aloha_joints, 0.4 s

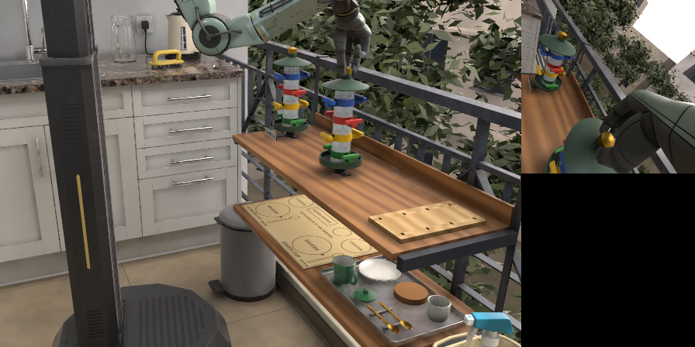R joints 21 21 98 35 -101 -55, 615 -78 305, 0 0 -100, 69 73 0, 23, tips 20 34 149, 31 75 150, 8 78 150, -13 48 79. Torso joints 831. Base. Camera 78 -1511 570, 19 91 -36, 98 -20 1
[0.372, 0.370, 1.715, 0.607, -1.768, -0.965, 0.20, 0.020, 0.034, 0.149, 0.031, 0.075, 0.150, 0.008, 0.078, 0.150, -0.013, 0.048, 0.079, 0.831, 0.000, 0.000, 0.000]

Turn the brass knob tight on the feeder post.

[0.368, 0.353, 1.741, 0.583, -1.744, -0.912, 0.03, 0.024, 0.072, 0.134, 0.028, 0.058, 0.144, 0.007, 0.060, 0.142, -0.013, 0.048, 0.075, 0.831, 0.000, 0.000, 0.000]
